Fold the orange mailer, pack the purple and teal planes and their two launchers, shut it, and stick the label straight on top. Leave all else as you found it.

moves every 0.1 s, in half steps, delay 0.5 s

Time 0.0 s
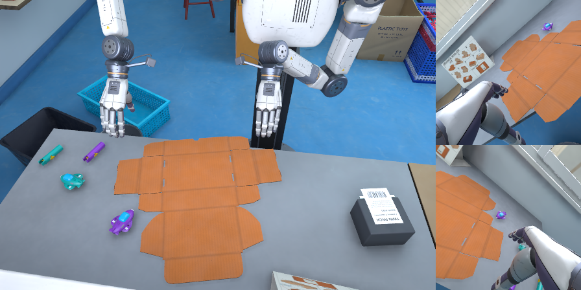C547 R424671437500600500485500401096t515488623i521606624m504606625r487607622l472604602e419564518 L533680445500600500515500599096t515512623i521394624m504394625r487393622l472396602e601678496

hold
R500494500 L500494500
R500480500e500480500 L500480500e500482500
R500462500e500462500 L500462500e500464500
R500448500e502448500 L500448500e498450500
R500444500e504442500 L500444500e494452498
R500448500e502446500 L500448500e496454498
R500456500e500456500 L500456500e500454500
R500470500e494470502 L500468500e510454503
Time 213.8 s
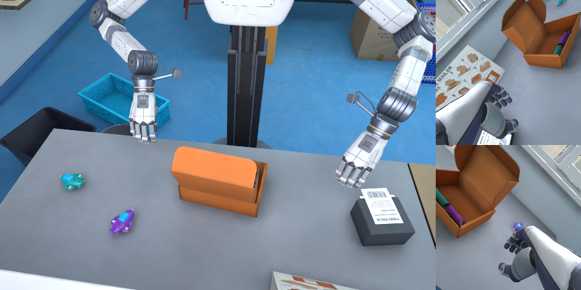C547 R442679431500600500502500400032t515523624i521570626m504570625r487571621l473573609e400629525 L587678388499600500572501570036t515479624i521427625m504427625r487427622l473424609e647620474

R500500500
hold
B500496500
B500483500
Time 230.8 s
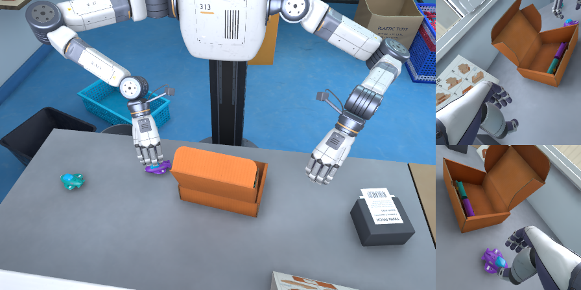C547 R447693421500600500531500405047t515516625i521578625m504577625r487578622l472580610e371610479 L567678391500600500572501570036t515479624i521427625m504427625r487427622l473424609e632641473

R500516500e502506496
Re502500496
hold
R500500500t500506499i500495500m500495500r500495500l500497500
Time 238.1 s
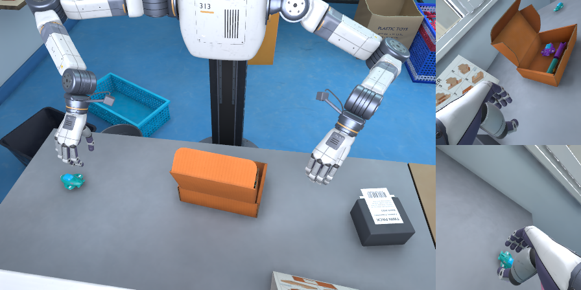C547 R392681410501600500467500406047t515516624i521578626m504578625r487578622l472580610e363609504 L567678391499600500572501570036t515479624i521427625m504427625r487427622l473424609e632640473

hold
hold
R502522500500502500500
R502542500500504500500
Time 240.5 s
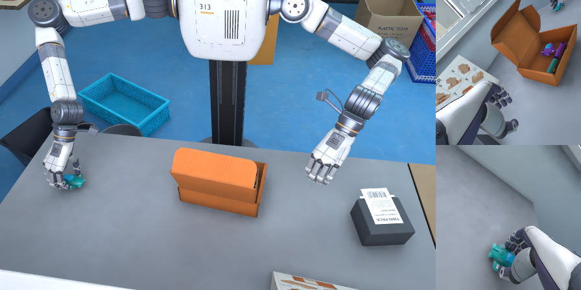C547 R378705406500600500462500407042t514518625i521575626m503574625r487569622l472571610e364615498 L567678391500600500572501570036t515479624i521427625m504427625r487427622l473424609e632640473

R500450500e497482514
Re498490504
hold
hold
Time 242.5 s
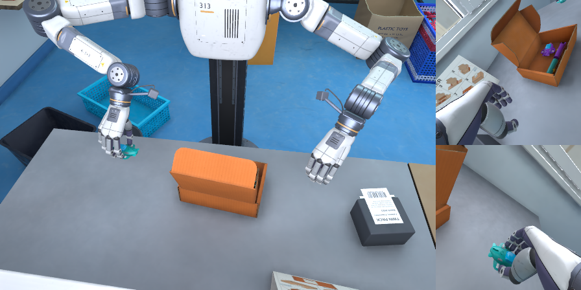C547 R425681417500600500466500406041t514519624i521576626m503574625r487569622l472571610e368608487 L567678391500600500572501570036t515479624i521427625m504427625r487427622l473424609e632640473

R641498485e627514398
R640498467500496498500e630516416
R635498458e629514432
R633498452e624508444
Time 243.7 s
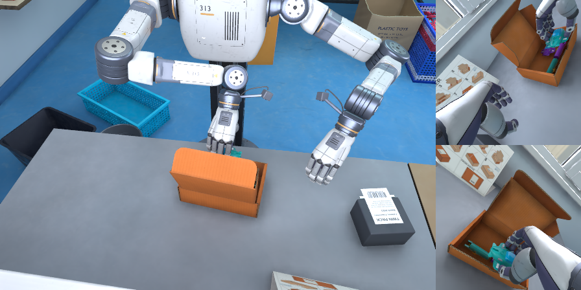C547 R504680411499600500472500404041t514519624i521576626m503574625r487569622l472571610e430615435 L567678391500600500572500570036t515479624i521427625m504427625r487427622l473424609e632642473

R491556487
R496540496
R496530498m501497499r500501500e500526506
Rt501509498i500493498m501499499r500503500l500502500e498518504
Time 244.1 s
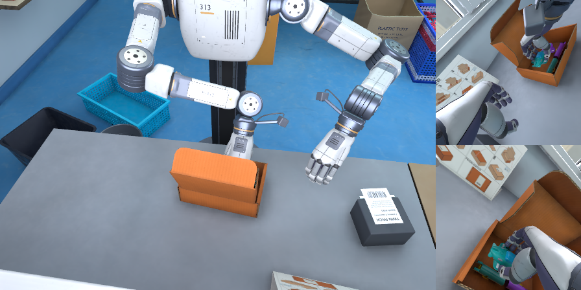C547 R514693395500600501472501404041t514519624i521576626m503574625r487569622l472571610e442621434 L567678391500600500572500570036t515479624i521427625m504427625r487427622l473424609e632641473

R498508500t501502500i500498500m501502500r500507500l500506500
Rt501497500i500502500m500504500r500509500l500509500
Rt500496500m500504500
Rt500495500m500503500
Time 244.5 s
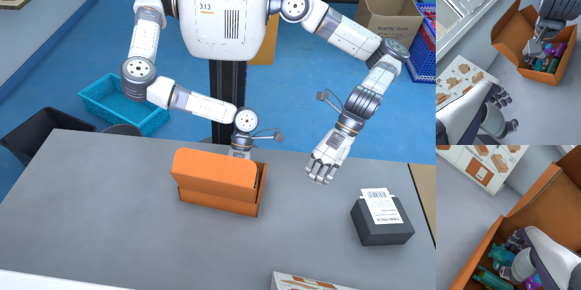C547 R513703392500600500473500404041t514519624i521576626m503574625r487569622l472571610e442631436 L567678391500600500572501570036t515479624i521427625m504427625r487427622l473424609e632641473

Rt500498500m500502500
hold
R500496500
R500484500
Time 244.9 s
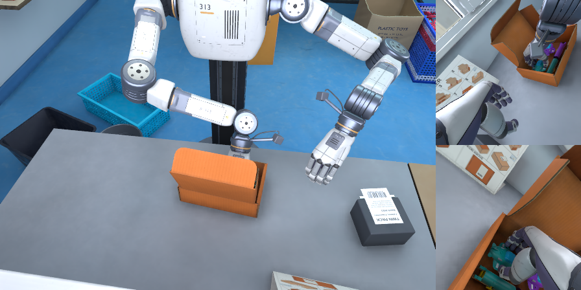C547 R513704392500600500473500404044t515518624i521577626m504577625r487577622l472579610e442633437 L567678391500600500572501570036t515479624i521427625m504427625r487427622l473424609e632641473

R500464502
R503434516
R511410537
R521410569m500499500e497460492
R519428591e504468494
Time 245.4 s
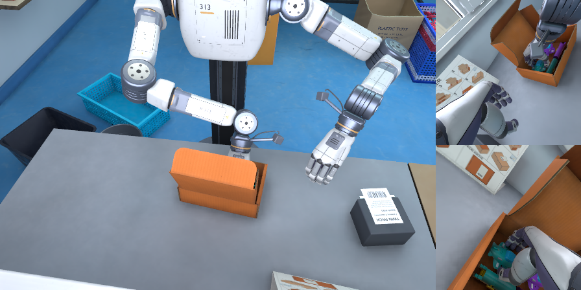C547 R513704392500600500473500404048t515515624i521578626m504579625r487579622l472580610e442633437 L567678391500600500572501570036t515479624i521427625m504427625r487427622l473424609e632641473

R474458584e466482501
R421480564e418486508
R379492549e385490521
R373494546e378486529
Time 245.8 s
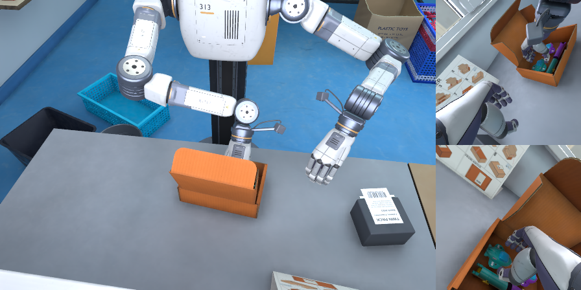C547 R514693395500600500473500404048t515515624i521578626m504579625r487579622l472580610e440628436 L567678391500600500572501570036t515479624i521427625m504427625r487427622l473424609e632641473

R373492546e379484539
R377492547e377484549
R377492545e378484561
R375494544502496502500e373480576
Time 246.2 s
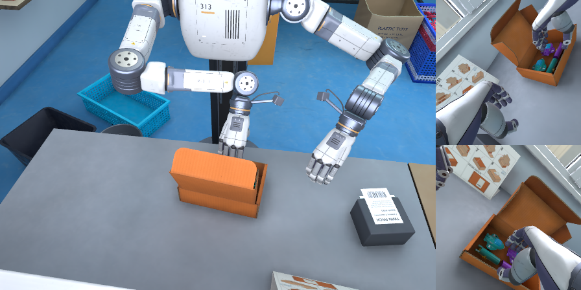C547 R510683410500600499473499404048t515515624i521578626m504578625r487579622l472580610e433624436 L567678391499600500572501570036t515479624i521427625m504427625r487427622l473424609e632641473

R373496540502490502500e371476594
R372492536500484500500e371472618
R372494532500476500500e369470646
R372494528500472500500e384472667
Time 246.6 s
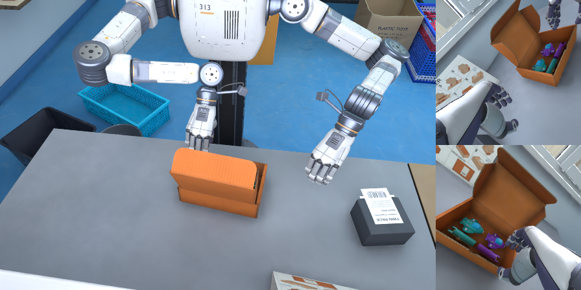C547 R486681419501600499473499404048t515515624i521578626m504578625r487579622l472580610e410621443 L567678391499600500572501570036t515479624i521427625m504427625r487427622l473424609e632641473

R372494526502468500500
R372494526502468500500
R372494526500466500500
R369494524498466500500
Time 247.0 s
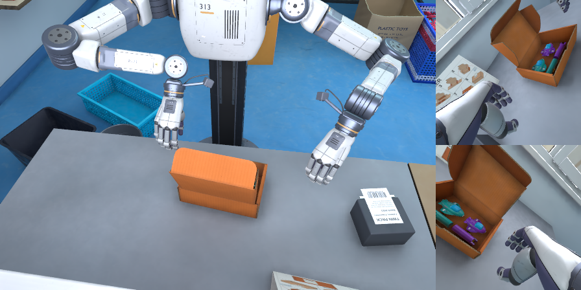C547 R461680426500600500478500402048t515515624i521578626m504578625r487579622l472580610e385617460 L567678391499600500572501570036t515479624i521427625m504427625r487427622l473424609e632641473

R369494524500466500500
R379494521500470500500
R419496514498480500500
R464498505
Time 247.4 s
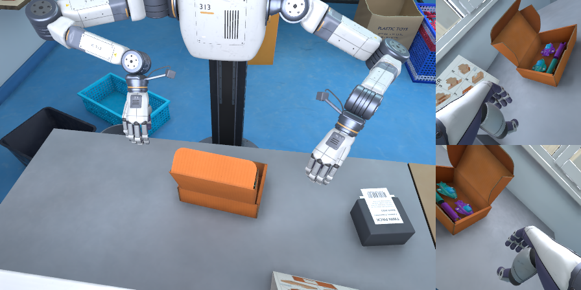C547 R437679432500600501498501400048t515515624i521578626m504578625r487579622l472580610e365612495 L567678391499600500572501570036t515479624i521427625m504427625r487427622l473424609e632641473

R496500500500496502500
hold
hold
hold
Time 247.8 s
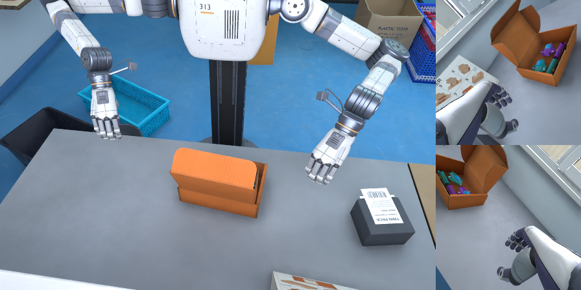C547 R413678436501600501520500402048t515515624i521578626m504578625r487579622l472580610e362612527 L567678391499600499572501570036t515479624i521427625m504427625r487427622l473424609e632641473

R500498500 L500496500
R500488500e500488502 L500486500e500486500
R500472500e500474502 L500472500e500470500
R500456500e500458502 L500456500e500456500
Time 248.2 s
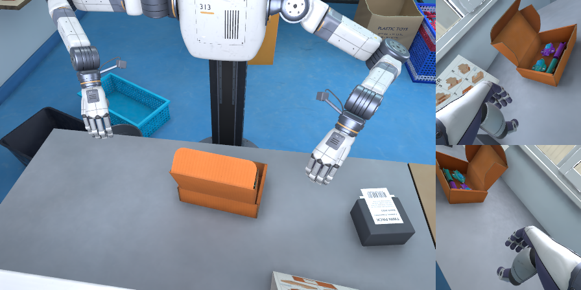C547 R408678437500600500524500403048t515515624i521578626m504578625r487579622l472580610e362612531 L567678391500600500572501570036t515479624i521427625m504427625r487427622l473424609e632641473

R500446502e500452502 L500446500e500450500
R500440500e500448502 L500440500e500448498
R500442500e500450502 L500442500e500448498
R500448500e500450500 L500448500e500450500
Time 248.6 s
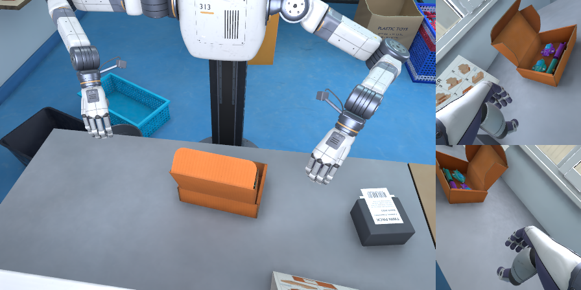C547 R408677437500600500524500403048t515515624i521578626m504578625r487579622l472580610e362611531 L567677391500600500572500570036t515479624i521427625m504427625r487427622l473424609e632640473

R500450500e500450500 L500450500e500450500
R500454500e500450500 L500454500e500450500
R500454500e500450500 L500454500e500452500
R500452500e500452500 L500452500e500452500
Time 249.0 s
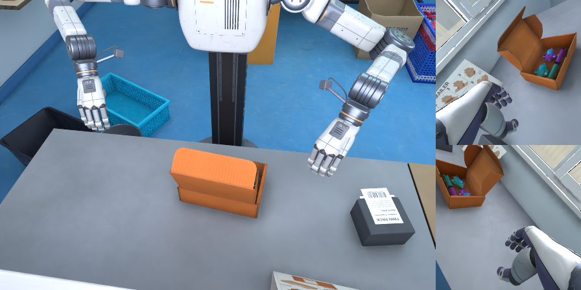C547 R408667437500600500524500403048t515515624i521578626m504578625r487579622l472580610e362603531 L567667391500600500572501570036t515479624i521427625m504427625r487427622l473424609e632631473

R500452500e500452500 L500452500e500452500
R500452500e500452500 L500454500e500452500
R500460500e500452498 L500460500e500454502
R500472500e500458496 L500472500e500462502
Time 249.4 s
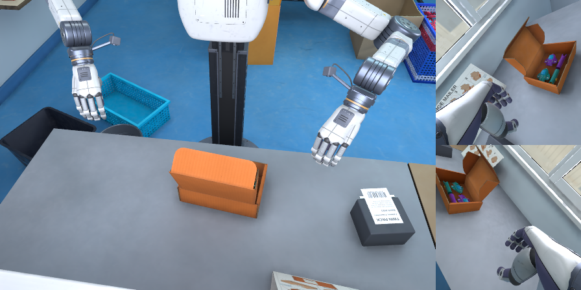C547 R408657437500600500524500403048t515515624i521578626m504578625r487579622l472580610e362593532 L567657391500600500572501570036t515479624i521427625m504427625r487427622l473424609e632621473

hold
hold
hold
hold
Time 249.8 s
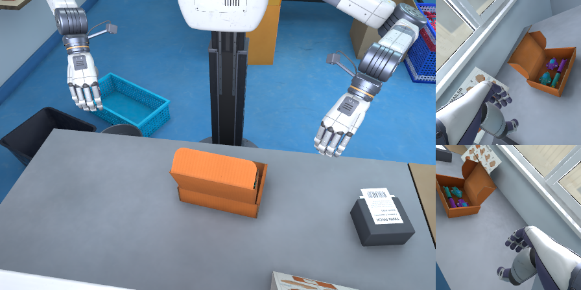C547 R408648437500600500524500403048t515515624i521578626m504578625r487579622l472580610e362584532 L567648391500600500572501570036t515479624i521427625m504427625r487427622l473424609e632612473

hold
hold
B500505500
B500518500
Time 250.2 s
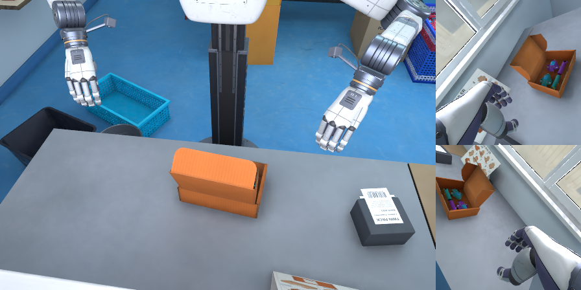C547 R408645437500600500524500403048t515515624i521578626m504578625r487579622l472580610e362578531 L567645391500600500572501570036t515479624i521427625m504427625r487427622l473424609e632607473

B500532500
B500539500
B500533500
B500519500
hold
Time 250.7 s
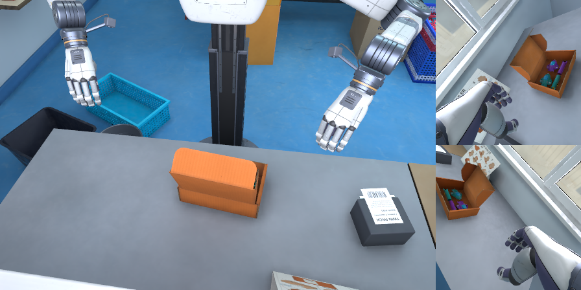C547 R408644437500600500524500403048t515515624i521578626m504578625r487579622l472580610e363578531 L567644391500600500572501570036t515479624i521427625m504427625r487427622l473424609e633607473

hold
hold
hold
hold
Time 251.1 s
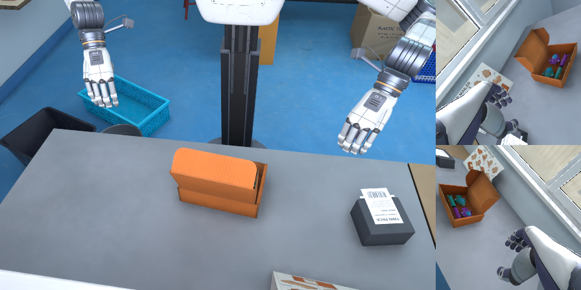C547 R423644435499600500524500403048t515515624i521578626m504578625r487579622l472580610e377578529 L582645389499600500572501570036t515479624i521427625m504427625r487427622l473424609e646607471

hold
hold
hold
hold
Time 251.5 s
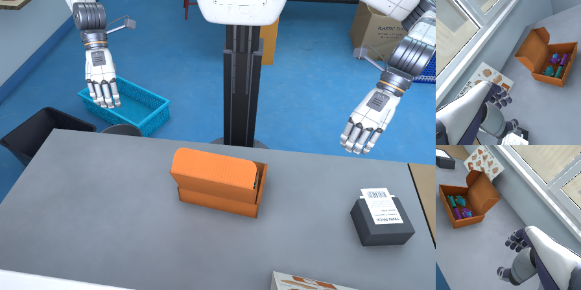C547 R422645435500600500524500403048t515515624i521578626m504578625r487579622l472580610e378578529 L581644389500600499572500570036t515479624i521427625m504427625r487427622l473424609e647607471

hold
R549506486498512500500t500499500i500501500m500501500r500501500l500501500 L475528510497520514500t500497500i500502500m500503500r500503500l500503500
R592512473496524500500t500498500i500502500m500502500r500502500l500502500 L441554521494540529500t501496500i500501500m500501500r500505500l500505500
R622516465496532500500 L420574526491552537500t501486497i500506499m500503499r500505500l500505500
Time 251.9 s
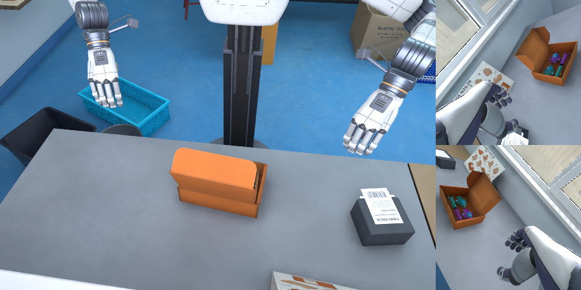C547 R424644434500600500524500403048t515515624i521578626m504578625r487579622l472580610e378578529 L583645388499600500572501570036t515479624i521427625m504427625r487427622l473424609e647607471

R621516461494534500500t500498500i500502500m500502500r500502500l500502500 L421574520491550537500t500497500i500504500m500504500r500505500l500505500
R623516460492536501500e532516313 L421574522491550537500t500499501r500505500l500505500
R624514462492534499500t500498500i500502500m500502500r500502500l500502500e556524309 L420572524491552537500t499500502i500507501m500509501r500505500l500505500
R622514463494534498500e580534313 L420572526491552537500t500498501i500503501m500504501r500505500l500505500
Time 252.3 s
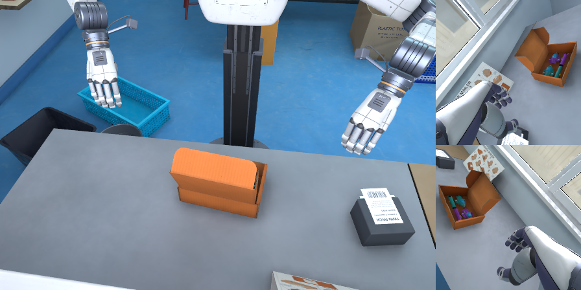C547 R423644435500600500524500403048t515515624i521578626m504578625r487579622l472580610e378578527 L582644389499600499572501569036t515479624i521427625m504427625r487427622l473424609e647608471

R619512461496532498500t500498500e599540328 L420572524491552537500t500496500i500505500m500505500r500505500l500505500
R610504445494528500500t500499500m500501500r500501500e609532349 L419574522491552537500t500495500i500506500m500506500r500505500l500505500
R597492428494522500500t500499500i500501500l500501500e609516377 L419576522491552537500t500495500r500505500l500505500
R573478408494514500500 L427580520490546533500t500495500i500506500m500506500r500505500l500505500
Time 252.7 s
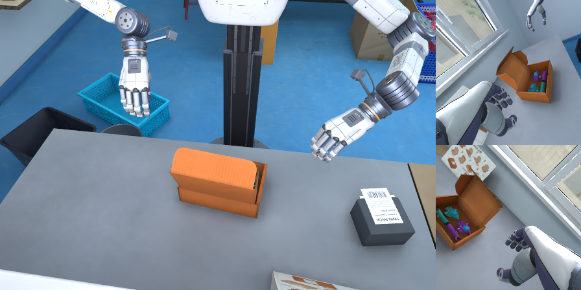C547 R449648427499600496500496400053t515513624i521581626m504581625r487581622l472583610e379580496 L564660394473596499589526538024t515472624i521432625m504432625r488434622l473432609e640622472

R552466396 L437580517492538527500t500495500i500506500m500506500r500505500l500505500
R539460387496502502500 L461558511495524516500t500495500i500506500m500506500r500505500l500505500
R535458387t500499500m500501500r500501500e553476458 Lt500495500i500506500m500505500r500504500l500504500
R535458385496500500500e557474460 Lt500495499
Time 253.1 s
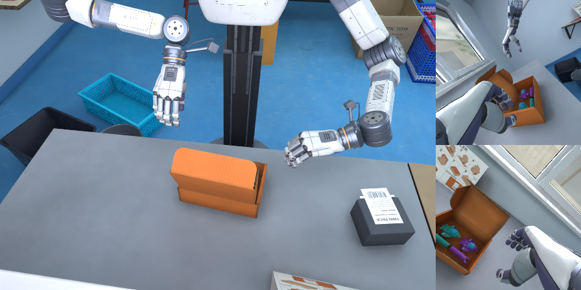C547 R471650419498600492479492402056t515511624i521582626m504582625r487582622l472585610e397587462 L548673399451587507587549504014t515468625i521439626m504439626r487440622l473438609e624637467

R535460387494500500500e555478464 Lt501491497i499507497m500503498
R526474392e552492470 Lt501485495i499508497m500504498
R514494399e544498477 L500500500t501489497i499505498m500502499
R498512422 L498500500t501496499i500501500m501500500
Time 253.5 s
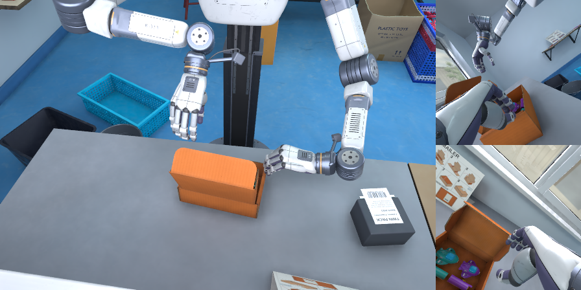C547 R483645399497599490473490404057t515511624i521583626m504583625r487583622l472586610e411586448 L535687402438576517574565481001t515462625i521446626m504447626r487447622l472445609e605644459

R492522446 Lt501498499i501500500m500499500
R492518473 Li501500500
Lt501497499
Lt501496499m500501500
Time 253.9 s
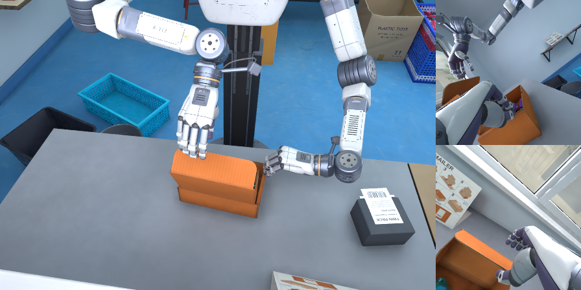C547 R490637377496599488473487405058t515510624i521583626m504583625r487584622l472586610e422582441 L535688402438576517574565480000t514459624i521451625m504451625r487449622l472447609e605645459

R498500502498500500500
hold
Lt501497499
hold
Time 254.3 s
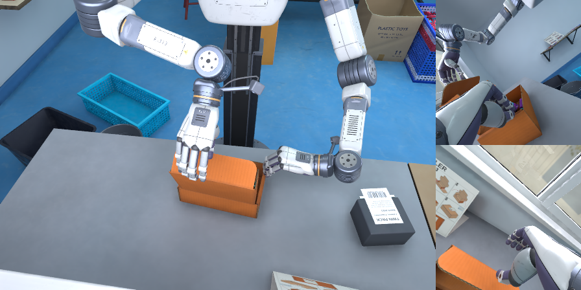C547 R490640366496599488473487405058t515510624i521583626m504583625r487584622l472586610e427583439 L535688402438577517574564480000t514459624i521450626m504450625r487449622l472447609e605645459

hold
hold
hold
hold
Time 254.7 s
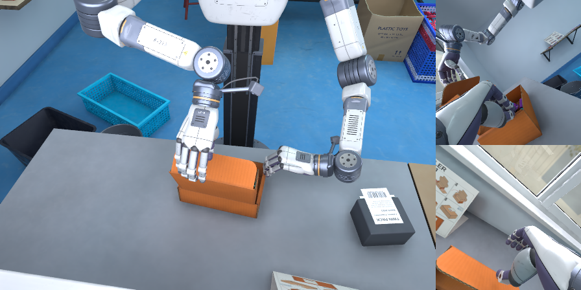C547 R489640365496599487473486405058t515510624i521583626m504583625r487584622l472586610e427583439 L535688402438577517574564480000t514459624i522450625m504450625r487449622l472447609e605645459

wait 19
Lt500497499
hold
hold
Lt501496499
hold
hold
hold
hold
Lt500497499
hold
hold
hold
hold
hold
hold
hold
hold
Lt501496499
hold
hold
Lt501497499
hold
hold
hold
Lt501496499
hold
hold
hold
hold
hold
R504514502 L502506500
R508528505 L504514500
R509536513502500500500 L504518500500502500500
R508532519504500500500t500501500r500499500l500499500 L502516498
R506530526506500498500t500506500i500498500m500499500 L500510498
R506530526506500498500t500504500i500497500m500496500r500496500l500497500 L500506500i500503499m500502500r500504500l500503500
R506536526508500497500t500504500i500498500m500498500e500514502 Ll500504500
R508538523508500499500t500508500i500495500m500497500r500495500l500495500e500510502
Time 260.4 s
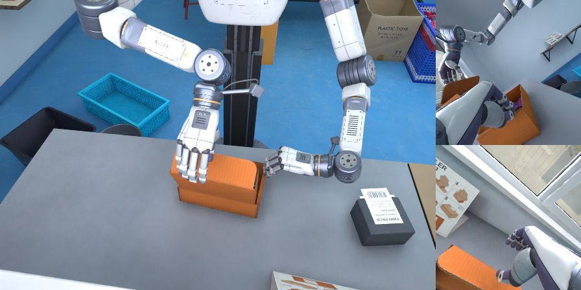C547 R490642366496599487473486405058t515510624i521583626m504583625r487584622l472586610e428585439 L535688402438577517574564480000t514459624i522450626m504450625r487449622l472447609e605645459

R508534523510500497500t500513498i500492499m500496499 Li499502499
R508532527510500497500t501512498i500492499m500495499
R506522520t500494501i500501500m500498501
Rt500487502i500503500m500500501
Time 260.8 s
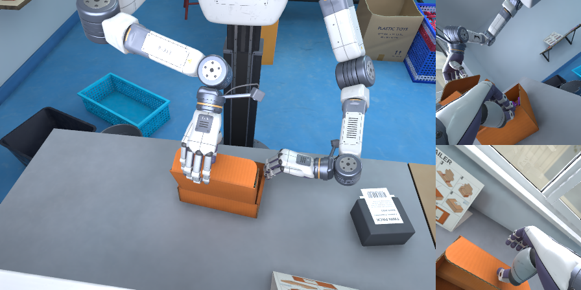C547 R491648370497599490473489404052t515515624i521581626m504582625r487582622l472584610e427588439 L536691402438576518573565479000t514459624i522450626m504450625r487450622l472448609e603645458

Rt500485502i500503501 Lt501495498
Rt500489501i500501500 Lt501496498i501500500
hold
hold
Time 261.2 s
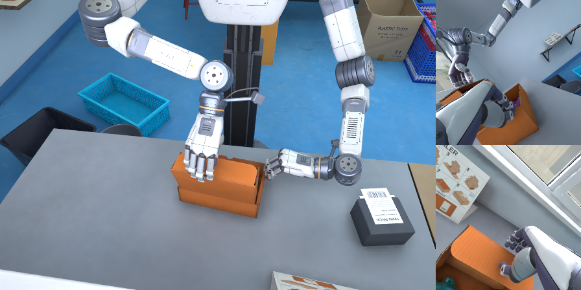C547 R493655376499600496472495404033t515528622i521573625m504577624r487578622l472579610e428590440 L536690402438576518573565479000t514460624i521451625m504450626r487453622l472451609e603644458

Rt500499500
Rt500501500
R502508504506500498500t500505500i500496500m500495500r500496500l500497500 Lt500496499
R505518518518500495500
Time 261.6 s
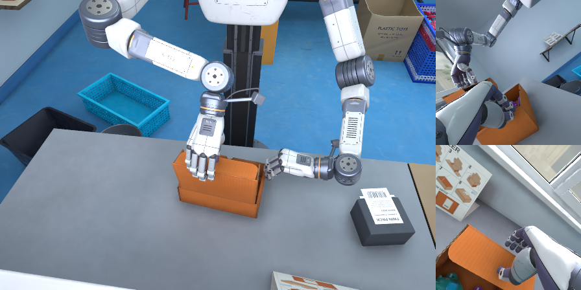C547 R493656377499600497473496404048t515514625i521577626m504577625r487577622l472579610e428591440 L536690402438576518573565479000t514460624i521452625m504450626r487453622l472451609e603644458

R509524535t500506500l500497500
R514522551496500502500t500506500m500499500
R517520563479500508500t500505499i500498500m500499500r500496500l500495500e496514504
R519524567471500508500t500508498i500496499m500497499r500494500l500494500e502520504
R519530563471500508500t500505499r500497499e506528504
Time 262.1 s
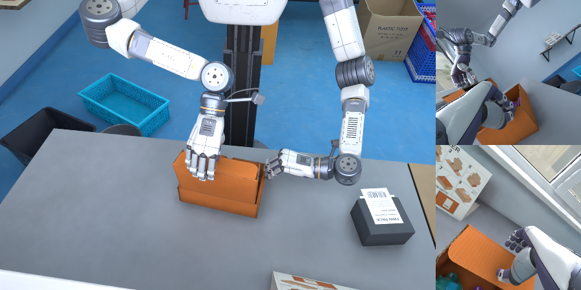C547 R494656377499600498473497404048t515513625i521576625m504576625r487577622l472578610e428591440 L536690402438576518573565479000t514460624i522452625m504450626r487453622l472451609e603644458

R519536559473500508500t500506499i500496499m500497499l500496500e514536503
R516544555475500508500t500503500i500499500m500499500r501500500l500499500e520542502
R516548549476500506500t500499500i500501500m500501500r500501501l500502500e524542502
R513554545478500506500t500498500i500502500m500502500r500502501l500504500
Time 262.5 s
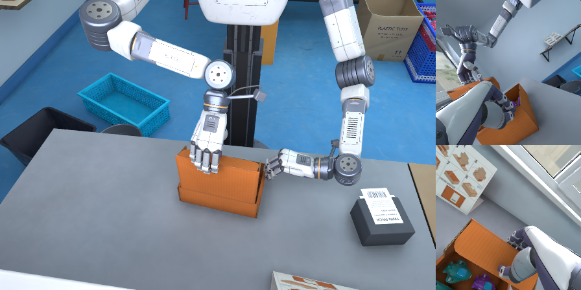C547 R496660386499600498472498404039t515520625i521573625m504573626r487573622l472575610e427594441 L536690402438576518573565479000t514460624i522452625m504450626r487453622l472451609e603645458

R511556539476500506500
R511560535473500508500i500501500m500501500l500502500
R508562531467500509500r500501500e536576521
R508550523471500508500e528570526
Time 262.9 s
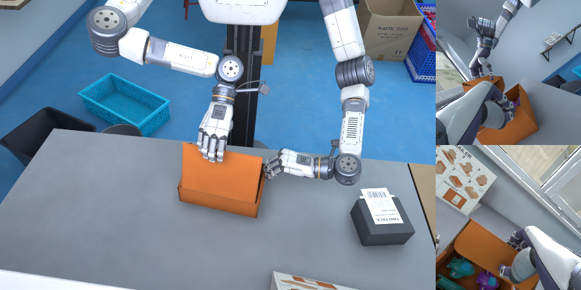C547 R499665397494598480473479406036t515520624i521571625m504571625r487571621l472569610e429599441 L536690402438576518573565479000t514460624i522452625m504450626r487453622l472451609e603644458

R505530512t501502500i500500501m500500501
hold
Rt501503500
Rt501504500
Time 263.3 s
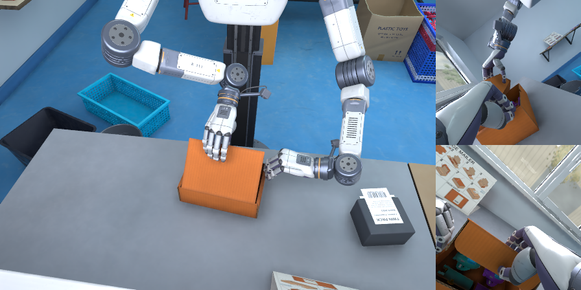C547 R501675405490593465475463411042t515517624i521573625m504574625r487573622l473573610e435609442 L536690402438576518573565479000t514460624i522452625m504450626r487453622l472451609e603645458

hold
Rt501505500
R500504496498500500500i500498500
R500514500490500503500t501506499i500498499e505524512
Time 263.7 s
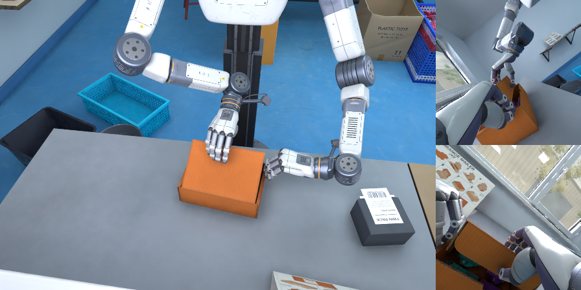C547 R502681408486587453476451416044t515516624i521575626m504575626r487574622l473573610e439618446 L536690402438576517573565479000t514460624i522452625m504450626r487453622l472451609e603644458

R500524504482500505500t502505499i500499499m500499499r500501500l500501500e510544523 L502504500
R503528508480500506500e512550529 L518496495
R503526508486500503500t502501500i500502500m500503500r500503500l500504500e508540527 L535486491i500499500
R505522512504500498500t501500500i500502500e494530527 L547474488t501498499i500497501m500499499r500498500l500498500
R505518516521500492500t501497500i499505500m500507500r500508500l500509500e478522526 L548470492t501502500i501493501m500494500r500493500l498493500
R505512516533500489500t501497500i499505500r500506499e471510518 L546468496t500507500i500487501m500490501r500491500l499490500
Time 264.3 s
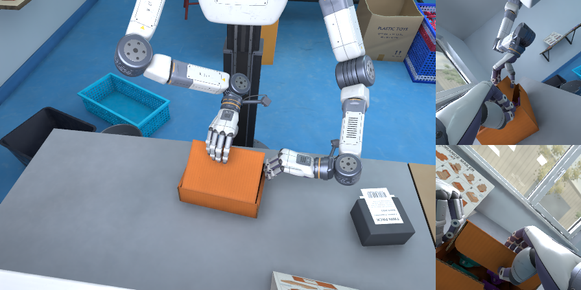C547 R502682408485585450477448418043t515517624i521574625m504575626r487574622l473573610e439619446 L536690402438576518573565479000t514460624i522452625m504450626r487453622l472451609e603644458

R503510516537500489500t500495500i499506500m500506499r500507499l500508499e475500508 L542468499t500506500i501491500m500493500
R503506514537500489500i500504500m500504499e476492502 L542466499t500508500i499492499m500492500r500492500l500492500
R503506514537500489500t499494500i500505500m500505499r500505500l500505500e478490500 L544466499t501505500i499494499r500493500l500494500
R505506512537500489500i500504500l500502500e480488500 L544466497t501505500i499493500m500494500r500492500l500493500
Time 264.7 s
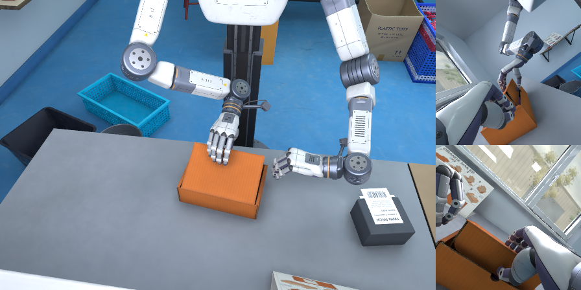C547 R503686410484583447477444420049t516515624i521579625m504579626r487577622l473577610e440627451 L543687401438577518574564479000t514460624i522451625m504450625r487452622l472450609e606643458

R503508512537500489500t499494500i500505500m501504500r500505500l500504499 L540468499l501495500
R503506510539500489500l500503499 L526478498i500498500
R503506508537500489500t500494500i500504500m500503501r500505500l500507498
R503506508523500492500i500501500m500501501l499506498 Lt500500501
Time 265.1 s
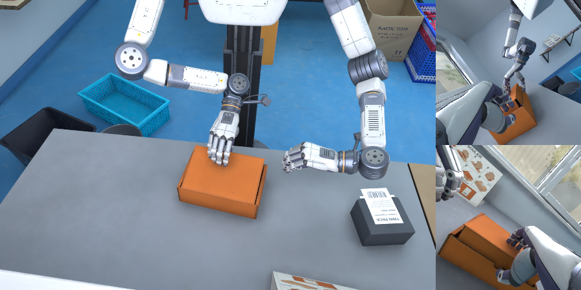C547 R504688414491594468474467409063t516510624i521587625m504589625r487585621l473586609e435628454 L551681400438577518574564479013t514468624i522440626m504440625r487441622l471439609e612641459

R503510510m500499501
Ri500499500m500497501
hold
R502504502502500500500m499495500
